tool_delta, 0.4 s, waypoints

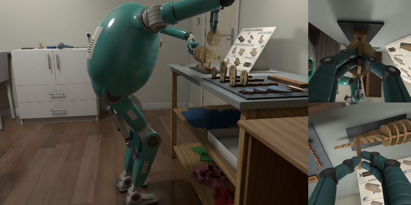R 344 -42 1578, 0 100 7, 3 -7 100, 0, tips 0 -8 145, 12 10 146, -12 9 146. L 298 113 1896, 13 47 -88, 99 -1 14, 0, tips 0 9 145, 12 -8 146, -12 -8 146. Base. Camera 1017, 0 24 97, 100 1 0

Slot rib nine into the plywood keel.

R517591513499501480499t500520489i500484492m500483492 L500500500t500480489i500516493m500515493
